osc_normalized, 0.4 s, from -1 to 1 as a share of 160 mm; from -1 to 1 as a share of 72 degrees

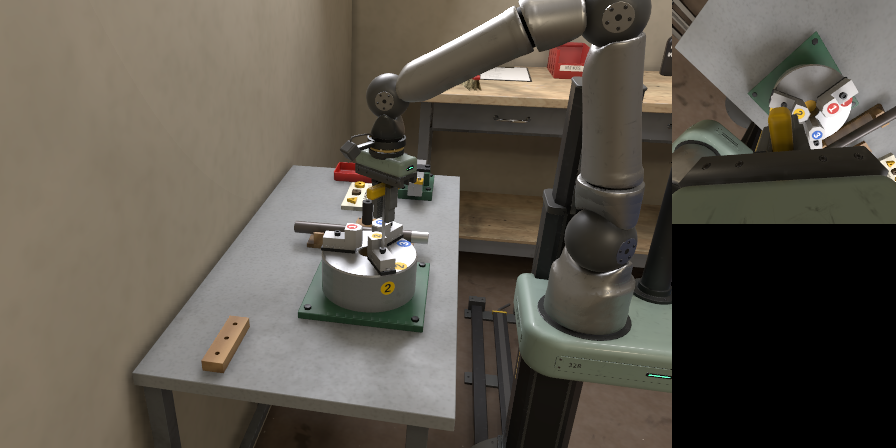R 33 -387 218, 0 0 -100, -56 -83 0, 17. Base. Camera 1021 -273 677, -88 -18 -44, -20 98 0

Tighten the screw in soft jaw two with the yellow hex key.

[-0.001, -0.002, -0.001, -0.003, -0.003, -0.277, 1.00, 0.000, 0.000, 0.000]
